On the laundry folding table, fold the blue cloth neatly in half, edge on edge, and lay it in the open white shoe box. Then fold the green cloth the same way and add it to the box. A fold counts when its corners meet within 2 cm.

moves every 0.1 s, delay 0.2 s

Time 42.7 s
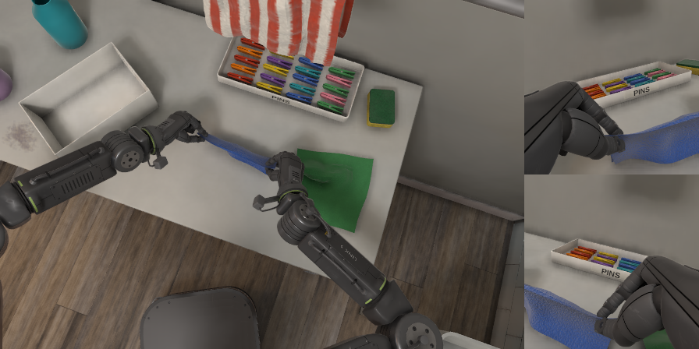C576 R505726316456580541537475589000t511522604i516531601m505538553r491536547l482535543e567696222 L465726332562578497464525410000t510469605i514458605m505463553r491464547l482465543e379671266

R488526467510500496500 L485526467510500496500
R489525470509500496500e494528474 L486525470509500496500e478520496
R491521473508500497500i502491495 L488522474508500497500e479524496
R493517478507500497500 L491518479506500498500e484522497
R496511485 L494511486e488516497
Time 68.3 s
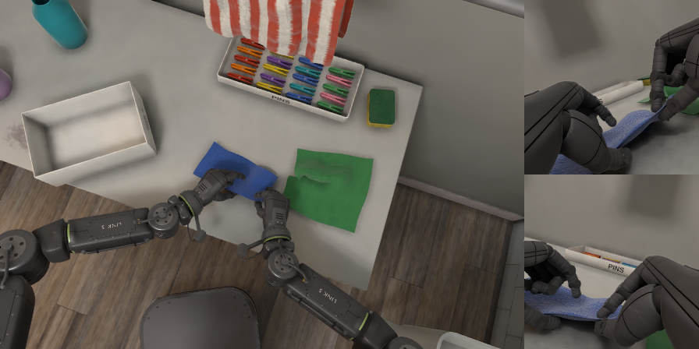C576 R499735300462574555534456583000t511522604i516531601m505538553r491536547l482535543e566706208 L487739307567572520462556426018t513482604i513440605m505463562r492466555l482467550e378706260

L484498511
L483499510
R499500499 L482499510
R499501499 L482499510
R499502499 L481498510
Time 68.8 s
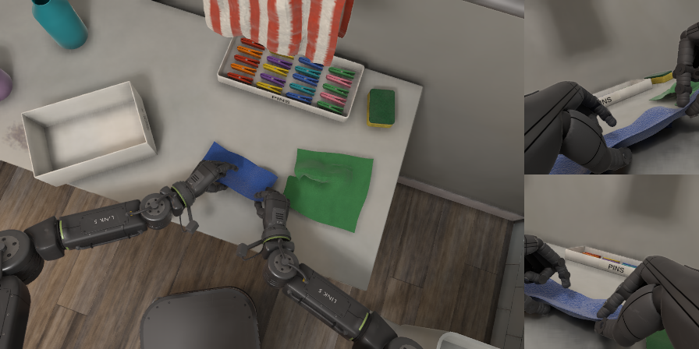C576 R499735300462574555534456583000t511522604i516531601m505538553r491536547l482535543e566706208 L481739312567572520462556426018t513482604i513440605m505463562r492466555l482467550e375705260

R499502499 L481498509
R500502499 L481498508
R500502499 L482498507
R500502499 L481498508
R499502499 L481499508
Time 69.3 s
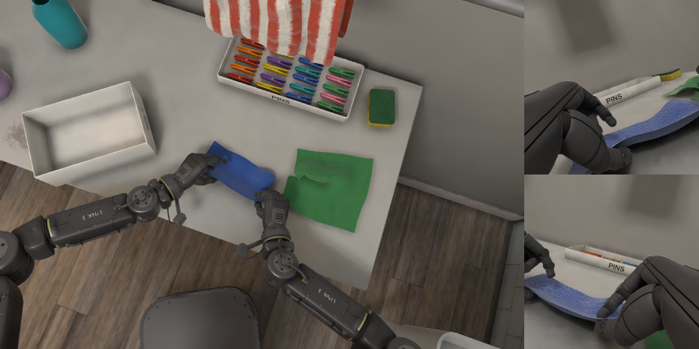C576 R499736300462574555534456583000t511522604i516531601m505538553r491536547l482535543e565707208 L474739316567572520462556426018t513482604i513440605m505463562r492466555l482467550e370704259

R499503498 L482499507
L483499506
L488499504
R499500499
hold
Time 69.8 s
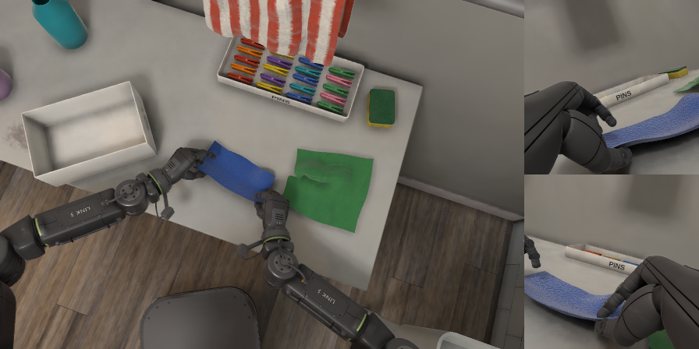C576 R499737300462574555534456583000t511522604i516531601m505538553r491536547l482535543e565708208 L468738319567572520462556426018t513482604i513440605m505463562r492466555l482467550e366704258

hold
hold
L497499500t500494500i500504500
L496499501
L494499502
L494499502t500496500i500504500
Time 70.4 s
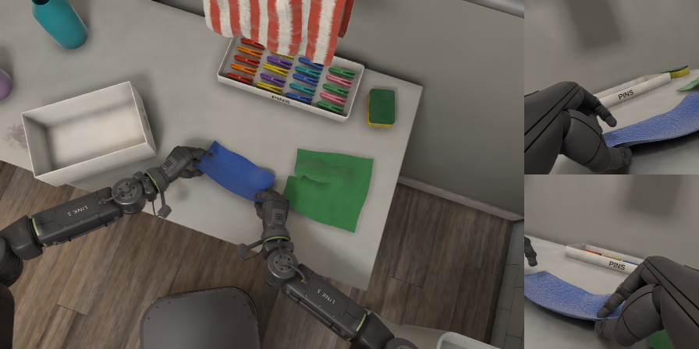C576 R499738300462574555534456583000t511522604i516531601m505538553r491536547l482535543e565708208 L466739320567572520462556426015t513480604i513441605m505463562r492466555l482467550e365704258

Lt500496500
L497499499i500504500
L498499498t500496500i500504500
L498499497t500496500i500504500
Lt500496500i500504500
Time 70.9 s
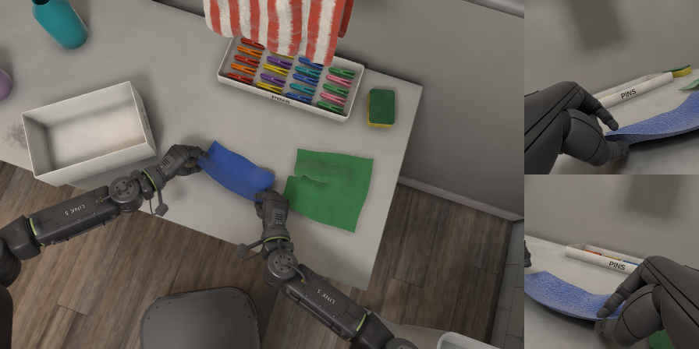C576 R499738300462574555534456583000t511522604i516531601m505538553r491536547l482535543e565708208 L465738321567572520462556426006t513474604i513446605m505463562r492466555l482467550e364703257

L498499497t499496500i500504500
Lt500496500i501504500
L499499498t500495500i501504500
Lt500495500i500504500
Lt500495500i500505500
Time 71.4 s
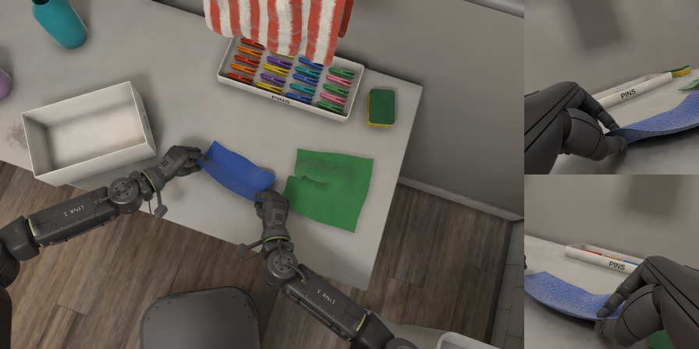C576 R499738300462574555534456583000t511522604i516531601m505538553r491536547l482535543e565708208 L464738320567572520462556426000t513468605i514452605m505463562r492466555l482467550e364703257

Lt500493499i501506499
Lt500492499i501507498
Lt500493499i501508498
Lt501489496i502510497m500500499
Lt502481493i503518493m500500497r500500498l500500498
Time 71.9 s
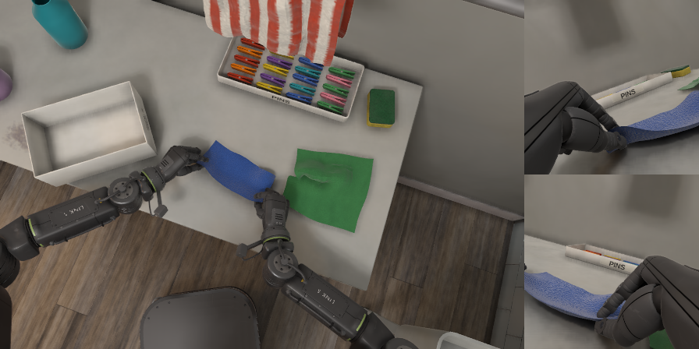C576 R499738300462574555534456583000t511522604i516531601m505538553r491536547l482535543e565708208 L464738320567572520462556426000t512467606i513453606m505463563r492466555l482467550e364703257

Lt502474490i504524490
Lt502474490m500500497r500500497l501500498
Lm500500497l501500498
Lr499500498
Lm500500497r499500498l500500498
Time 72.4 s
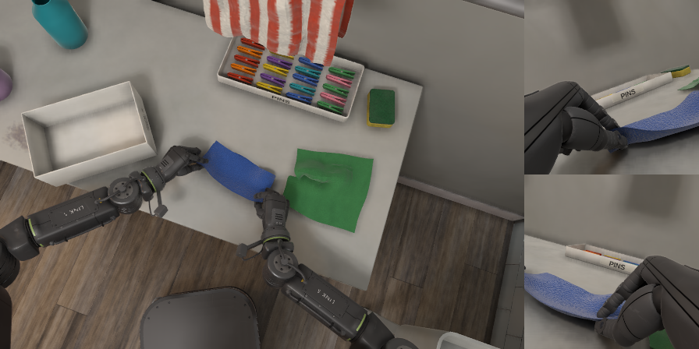C576 R499738300462574555534456583000t511522604i516531601m505538553r491536547l482535543e565708208 L464738320567572520462556426000t513468606i515456606m505462560r492466553l482467548e364703257

Lr500500498l500500498
R500495501499500500500 L500494500499500500500m500500498r500500498
R501486505497501501500 L500486503496500501500m500500498r500500498l500500498
R502475512495502502500 L501474507492500503500m500500498r500500498
R503465517493503502500e507472528 L501464510488500505500m500500498r500499498l500499498
R503457521491504502500e505471533 L501456512486500506500m500500498
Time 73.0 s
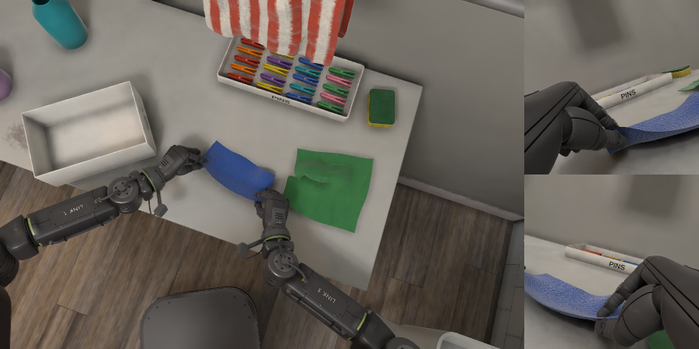C576 R499736301462575554534457583000t511522604i516531601m505538553r491536547l482535543e565707209 L465737320567572519462555426000t513467606i514455606m505462556r492466550l482467545e364701258

R503453522490504502500 L500452514484499506500m500500498
R502452522490504502500 L497450514484499507500r500499499l500499499
R499452522490504503500 L494449513483499507500
R490452521491501502500 L485449511487496506500
R478452521494495501500 L474449508491491504500r499499499
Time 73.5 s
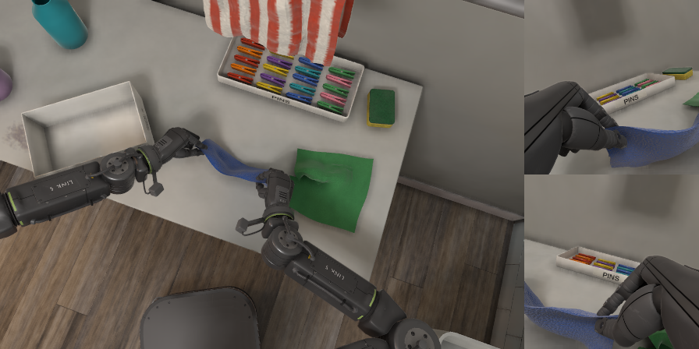C576 R501721309462579547540468586000t511522604i516531601m505538553r491536547l482535543e567698220 L465722325561579504458537417000t513467606i514455606m505462553r492465548l482466543e371670264

R466453520497489499500e474511550 L463451504496487503500
R458455519499486498500e475498551 L455454500499485503500
R454457518500485498500e475485551 L451458498500485502500
R452458519501486498500e475477550 L448461497500485502500
R449463520501486499500e473473548 L446466498500486502500
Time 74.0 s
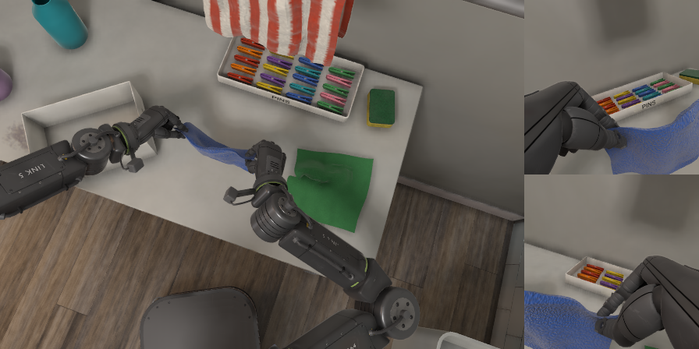C576 R493704318459583537534476591000t511523604i516531601m505538553r491536547l482535543e559702237 L455703328557582501467524409000t513467606i514455606m505462553r491464547l482465543e376641257

R445470522501485499500e471471545 L442472500500486502500
R448479521501487499500e472475538 L447481501500487502500
R458487517501490499500 L458490502500490501500
R469494512501493500500 L470496501500493501500
R477498509501495500500 L478499501500496501500
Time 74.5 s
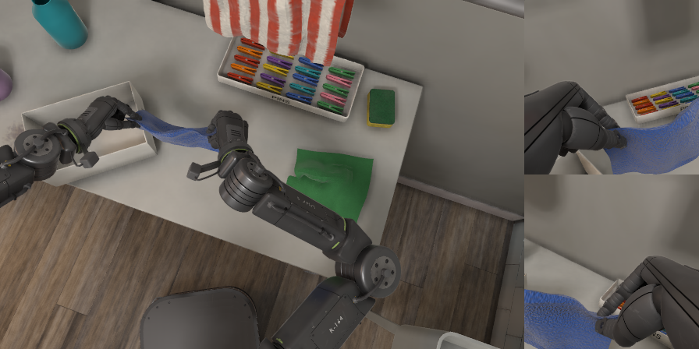C576 R473691326454584529515476596000t511523604i516531601m505538553r491536547l482535543e549692256 L434690329553584512485524404000t513467606i514455606m505462553r491464547l482465543e369627246

R480500508500495500500 L482499501501496501500
R481500507500496500500 L482500501501496501500
R480499507500496500500 L482500500500496501500e490505498
R474500510501495500500 L475500501500495501500e485506497
R460501516501492500500 L462501503499493501500e476509494
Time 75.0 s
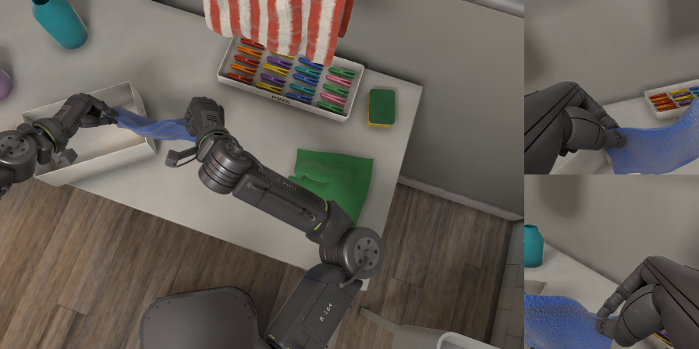C576 R462689331453585525507476597000t510523604i516531601m505538553r491536547l482535543e542691263 L424689330551584517492524403000t513467606i514455606m505462553r491464547l482465543e365625243

R446502522501489499500 L448503505499490501500e466515492
R437502525500487499500 L439504506500489501500e459521490
R433502527500486499500 L436504506500488501500e454528489
R432502527501486499500 L436504505500487501500e453533488
R433502527501486499500t504515496 L437503505500487501500e456537488
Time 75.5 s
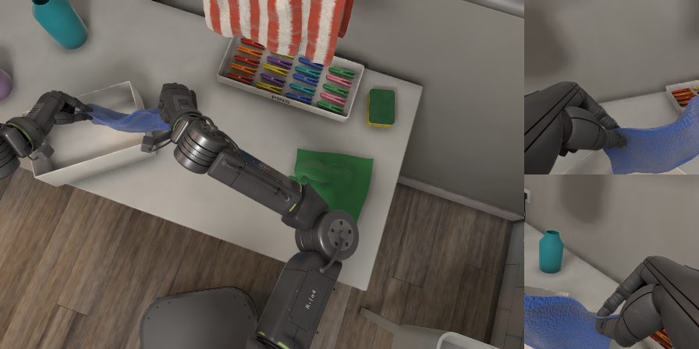C576 R447690338451585519495476597000t510523604i516531601m505538553r491536547l482535543e529691271 L409690333548585522502524403000t513467606i514455606m505462553r491464547l482465543e355629240

R435501526501486499500 L439503505500488501500e460539488
R442502523501488500500 L444503505500489501500e467537490
R453501519501490500500 L454502504500491501500e475531492
R467501513 L468502503500493501500e484524496
R482500507501497500500i502490494 L483500501e492513498
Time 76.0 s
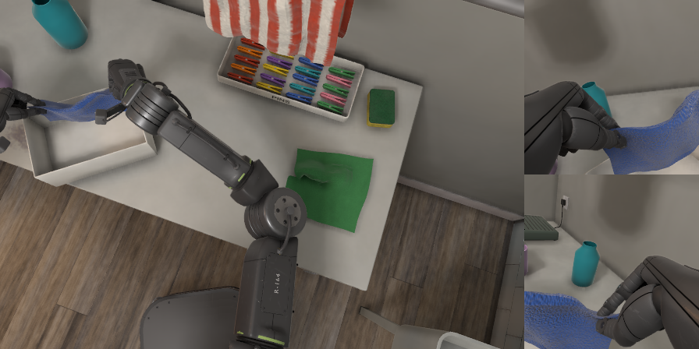C576 R421691349449586509476476594000t510523604i516531601m505538553r491536547l482535543e504687279 L384691337543585529518524405000t513467606i514455606m505462553r491464547l482465543e337643235

hold
hold
hold
hold
hold
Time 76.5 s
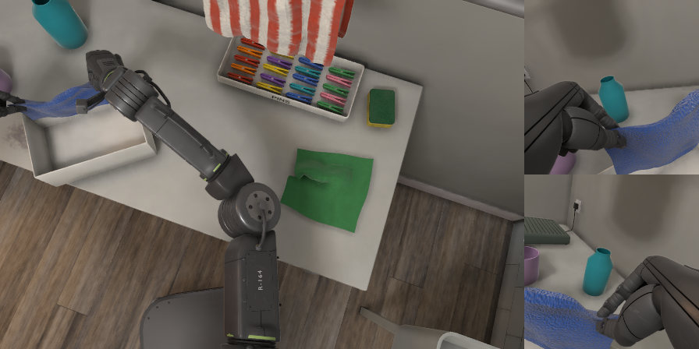C576 R412692353449586506471476592000t510524604i516531601m505538553r491536547l482535543e495684280 L376692338540586532523524406000t513467606i514455606m505462553r491464547l482465543e333649233

hold
hold
R503499499 L503499499
hold
hold
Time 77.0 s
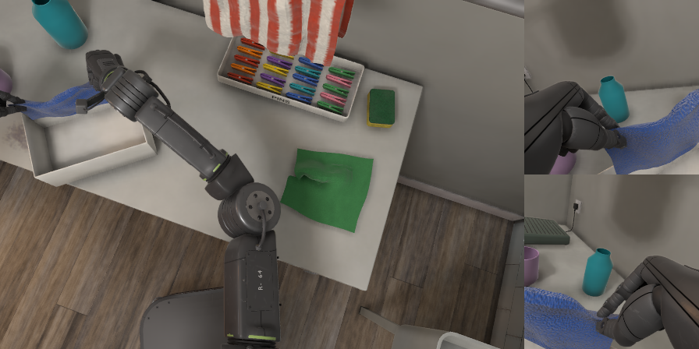C576 R412692353449586507471476592000t510523604i516531601m505538553r491536547l482535543e495684280 L376692338540586532523524406000t513467606i514455606m505462553r491464547l482465543e333649233

hold
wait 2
R501501499500499500500 L501501498
R500509500500498499500 L501508499500501501500e499509504
R498520501501498498500 L500518499499502502500e498515506
R496533502502497496500 L499530501499503504500e499519509
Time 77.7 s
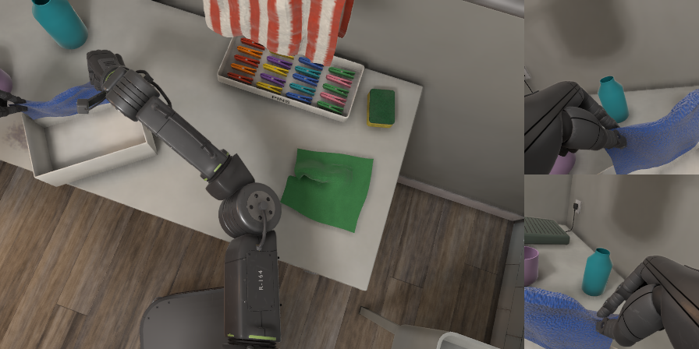C576 R412692353449586506470476592000t510524604i516531601m505538553r491536547l482535543e495684280 L376692338540586532523524406000t513467606i514455606m505462553r491464547l482465543e333649233

R495543504502496494500 L499539502499505506500e499524511
R495547505503494492500 L499543503498506509500e502525515
R495546505503493489500 L500544504497507511500
R494544504504492487500 L501543505496508513500
R495542503504491486500 L503541505495509514500
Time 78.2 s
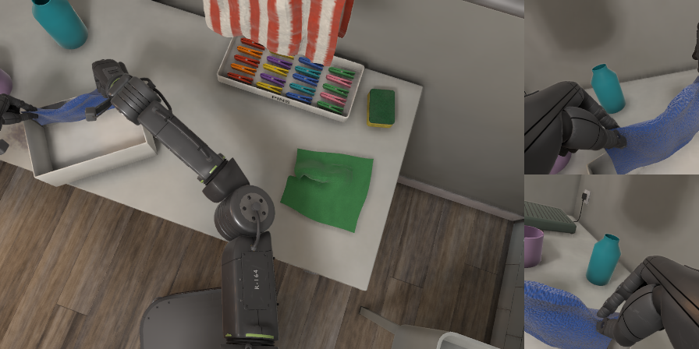C576 R410706355455589506464476590000t510524604i516531601m505538553r491536547l482535543e492689280 L375705339536589528516524404000t513467606i514455606m505462553r491464547l482465543e332656236

R497537499503492485500 L504537501494508514500
R499533492501492484500 L507533496492507514500e511511515
R502526483499493483500 L509527488490507513500
R505521476497494483500 L511523481489507512500
R507518472496495485500 L512520477488506510500
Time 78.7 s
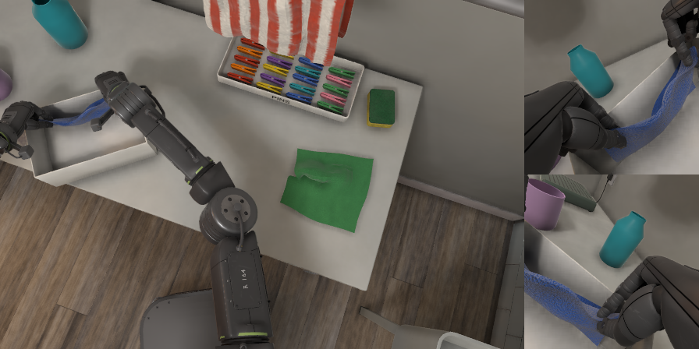C576 R409723355473596504449482584000t509524603i516532601m505538553r491536547l482535543e484691279 L376721340521596518502518402000t513467606i514455606m505462553r491464547l482465543e336661242

R508517471495496487500 L513519476489505508500
R507517473494497490500 L512518477489503506500
R506518477493498492500 L510518480490502504500
R505518484494499493500 L507518486491501503500
R503517490495500494500 L505517491493500502500
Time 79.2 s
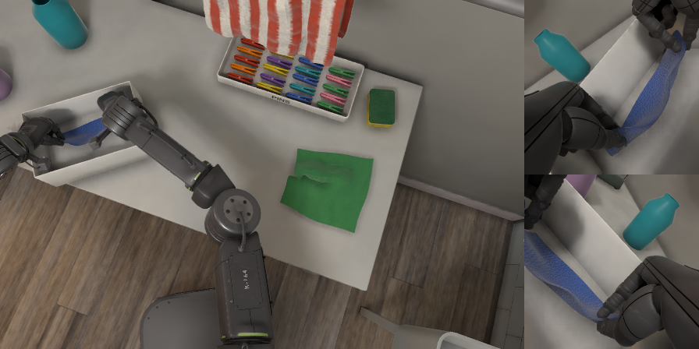C576 R411730345491600497442497582000t509524603i516532601m505538553r491536547l482535543e486693278 L379730331510600502493502400000t513467606i514455606m505462553r491464547l482465543e338661244

R502512495 L503512496
L502506497498500501500
hold
hold
L501499499
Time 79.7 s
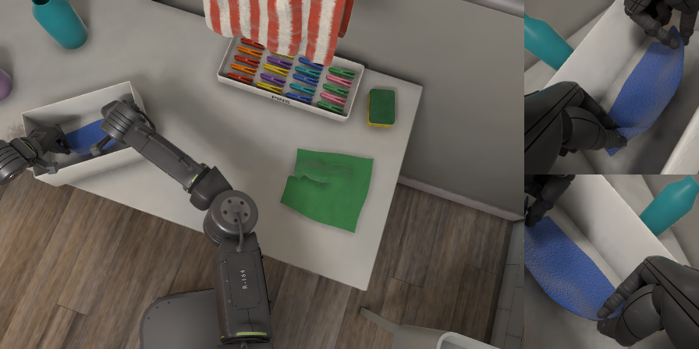C576 R412736342497600492442505581000t509524603i516532601m505538553r491536547l482535543e485694278 L381735328507600494493495400000t513467606i514455606m505462553r491464547l482465543e339663246

hold
Rt505513497i502493496l500500501 Lt502478492i503519492r500500501l500500501
Rt504507499i499505501m500499504r500500502l501499503 Lt501491496i501507496m500501504r501502502l501502502
Rt503500501i497519504m500498507r500497505l501498506 Lt500506498i499493499m500499506r500501505l501501504
Rt504497501i497523504m500500506r500498504l500499504 Lt500511498i499489499m500501508r500501507l501502506
Rt504496501i497523502m500500505r500498506 Lt500513498i498488499m500500506
Ri499511501m500500502l500500501 Lt500509500i499492500m500501503
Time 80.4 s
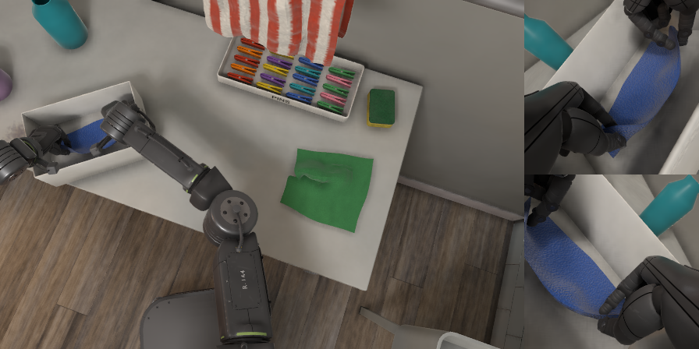C576 R412736342497600492442505581001t510526604i514542604m505536558r492535550l482533547e485694278 L381735328507600494493495400000t513468605i514453605m505463557r492466550l482467545e339663246

Rm500500502l500500501 Lt500504500m500500502r500500502
Ri500499500m500500502l500500501 Lt500500501i500500501l500500501
R502499498l500500501
L500498497i500501500
R503498497
R504497497t500501500l501500501 L500497496
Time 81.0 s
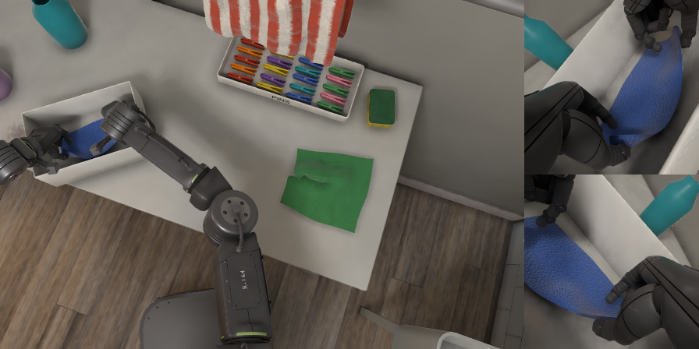C576 R412736342497600492442505581013t513521604i513557605m505536562r492534555l482533549e485694278 L381735328507600494493495400012t512478605i513443606m505463562r492466555l482468550e339663246

R504495497501499501500e505497502 L500495496
R504492496501499502500 L500492495502500499500
R505489496502500503500 L501489494503500499500
R504485495502500503500 L501486494504500499500e495493493
R505482495503501504500 L501483493505499498500e494491491
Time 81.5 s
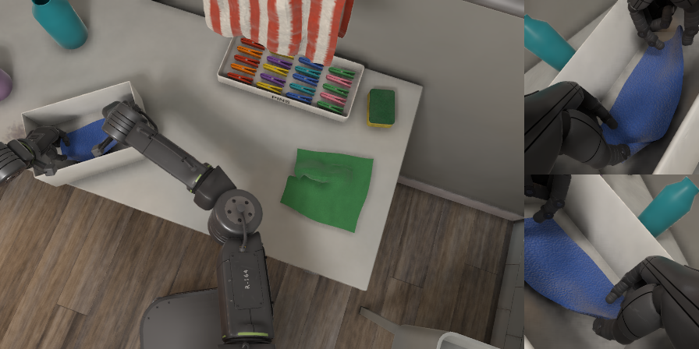C576 R413735341497600493442504581012t513522604i513557605m505536562r492534555l482533550e487694278 L380734327507600495493496400012t512478605i513444605m505463563r492466555l482468550e338662245

R505479495503501506500 L500480493506498497500
R506474495504503509500 L500475493508497495500
R507468495505504511500 L499468492510496494500
R507463494505506514500 L499464491512494492500
R508460493505507516500 L499461490513493490500
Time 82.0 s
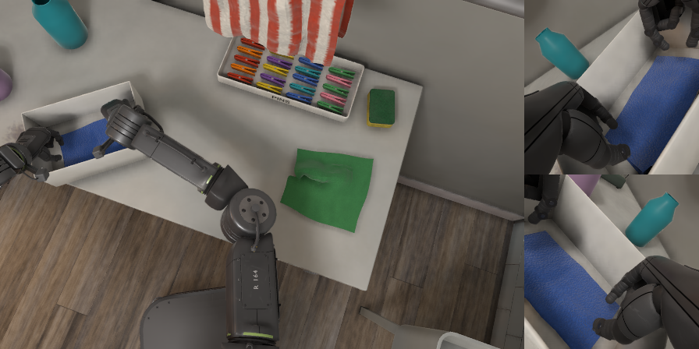C576 R415727339489599497443496582012t513522604i513557605m505536562r492534555l482533550e494693279 L380726325512599503495504400012t512478605i513444605m505463563r492466555l482468550e335659241

R508459492504508518500 L500460489513492488500
R509458491503509519500 L500459489513491486500
R508461492502509518500e522501497 L500461489512491486500
R508466493502508516500 L500467490510491487500
R506474494501506512500 L500476493507494491500
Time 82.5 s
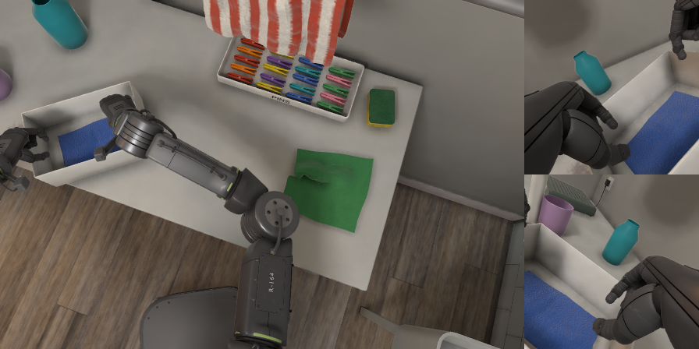C576 R417711337467594506455479587012t513522604i513557605m505536562r492534555l482533550e504694278 L380711322525594522507521402012t512478605i513444605m505463563r492466555l482468550e327659230

L501486496504496494500
R502493498 Le500498499
R501498499500501501500
hold
hold
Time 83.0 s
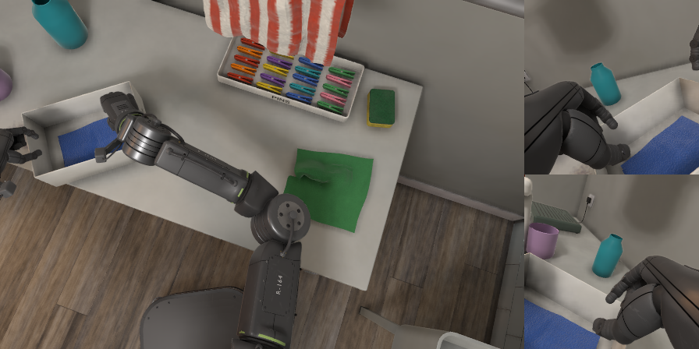C576 R418703336456589510464473589012t513522604i513557605m505536562r492534555l482533550e510694277 L380703320533589531517527405012t512478605i513444605m505463563r492466555l482468550e323661225

hold
R508499498500501501500 L510499497500501500500
R517500497499502501500 L521500495500503499500
R531501496498503501500 L538500492499505498500
R542502495497505502500 L552501489499507497500
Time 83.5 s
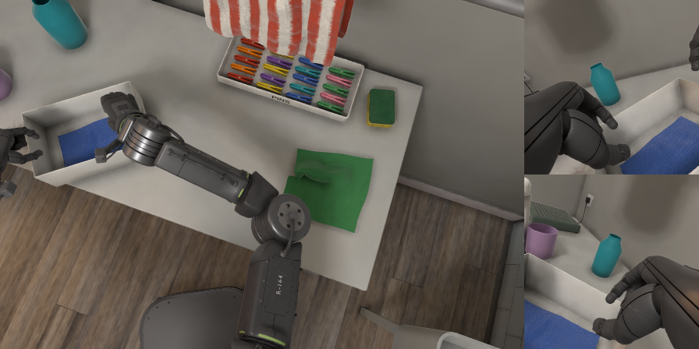C576 R419703336456589510465472590012t513522604i513557605m505536562r492534555l482533550e510695277 L381703320533589531517527405012t512478605i513444605m505463563r492466555l482468550e323660225

R550501494496506502500 L563501487498508496500e516496526
R555501494495506503500 L568501486499508495500e520496530
R557502494495506502500 L570502486498509495500e523495532
R557502494495507502500 L570502485498509495500e526498534
R557503493495507502500 L570502485498509495500e529500535
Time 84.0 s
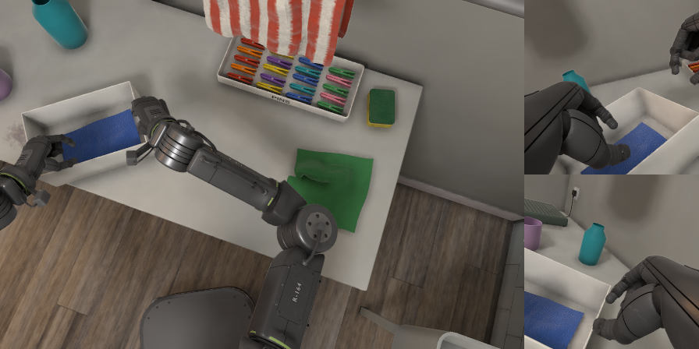C576 R436704334454588509472476593012t513522604i513557605m505536562r492534555l482533550e523697273 L402704315540588526509525404012t512478605i513444605m505463563r492466555l482468550e328659232

R557503493495507502500 L571502486498509494500e531502535
R556505493495506502500 L571503487498509494500e535504536
R556505494496506502500 L571504488498509494500e538508536
R555507494496506502500 L569506490499509495500e539509534
R555508494496507502500 L567508492499509495500e543512533
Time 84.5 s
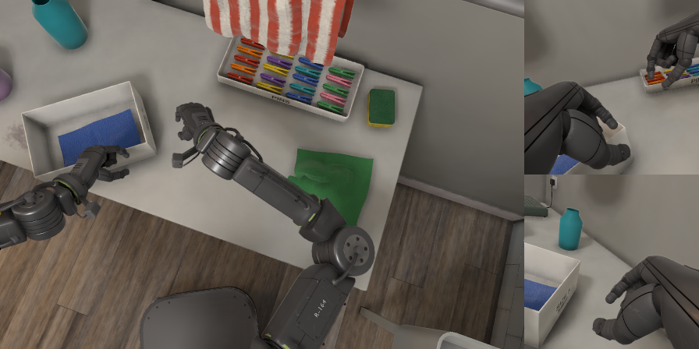C576 R458705331452587508482481596012t513522604i513557605m505536562r492534555l482533550e540696263 L431705310549585518499521402012t512478605i513444605m505463563r492466555l482468550e340659246

R553510494495507503500 L566510494499509494500e543513530
R552512495495507502500 L565512495498508494500e545515528
R551513495495507502500 L564514497498508494500e548518526
R551514495496506502500 L563515498498508495500e548520523
R550515495496506502500 L563515499499508495500e549521520
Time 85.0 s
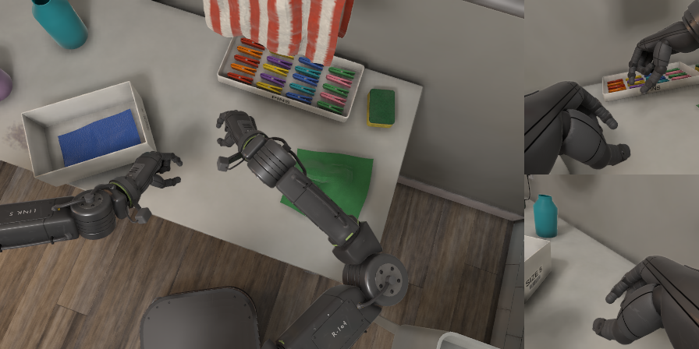C576 R480709329449586508492486599012t513522604i513557605m505536562r492534555l482533550e553694250 L458708307556582510488519403012t512478605i513444605m505463563r492466555l482468550e357663258

R550516495496506502500 L562516500499508495500e551521517
R550516496495507502500 L562516500499508495500e553522514
R550516496495507502500 L562516501499508495500e552520510
R550515495496507502500e509492484 L562516500499508495500e554527507
R549515495496507502500e512486478 L562516501499508495500e554536503
